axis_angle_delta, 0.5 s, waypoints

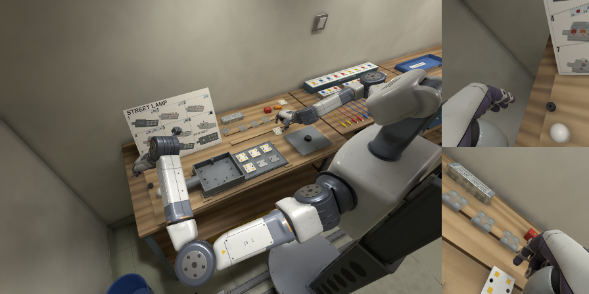R 532 -191 64, 22 -3 -98, 96 -18 22, 31, tips 15 15 124, 15 79 125, 6 44 74, -10 40 66, -22 39 59. L 543 513 202, 0 0 -100, -83 -55 0, 96, tips 15 12 123, 21 -106 124, 4 -106 125, -13 -107 122, -28 -104 102. Base. Camera -17 581 854, 57 -39 -72, -59 -80 -4

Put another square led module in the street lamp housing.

right position: 0.8 0.1 -3.2; rotation: -0.61 0.39 -0.69 1.4; gripper: 3.1; thumb: 0.0 0.0 0.0; index: 0.0 0.0 0.0; middle: 0.0 0.0 -0.1; ring: 0.0 0.0 -0.1; little: 0.0 0.0 -0.1
left position: 0.0 0.0 0.0
base: 0.0 0.0 0.0
